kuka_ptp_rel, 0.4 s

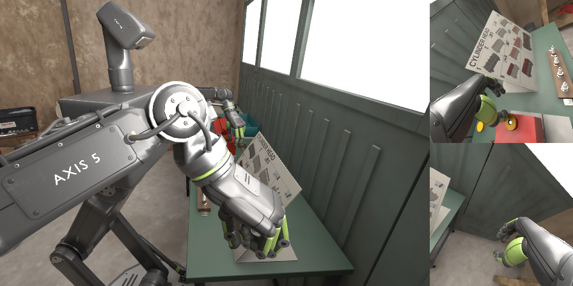R joints 102 80 -76 125 81 -84 44, 413 -324 1136, -1 0 -100, 100 1 -1, 25, tips 15 27 124, 24 67 126, 6 67 125, -10 40 66, -21 39 60. L joints 109 108 -106 125 104 -62 -30, 318 373 1007, 0 1 -100, -72 70 0, 36, tips 8 -23 123, 24 -75 125, 6 -75 125, -10 -40 66, -21 -39 60. Torso joints 448. Base. Camera 400 -566 1403, -16 90 -40, 98 19 3

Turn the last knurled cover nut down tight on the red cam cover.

R: PTP_REL {A1 0.15, A2 -0.24, A3 0.09, A4 -0.18, A5 0.11, A6 -0.25, A7 0.01}
R: GRIP(24.9)
L: PTP_REL {A1 0.89, A2 4.49, A3 0.74, A4 1.84, A5 0.67, A6 -2.68, A7 -2.01}
L: GRIP(38.8)
L: SET_thumb({thumb_x 4.9, thumb_y 2.7, thumb_z 0.4})
SET_torso({t1 -1.5})
